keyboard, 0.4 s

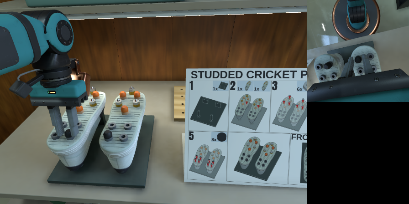R -224 313 360, -2 98 -20, -100 0 9, 26. Base. Camera 478, -3 55 83, 100 5 0

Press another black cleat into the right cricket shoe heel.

> d1 r11 w2 z5
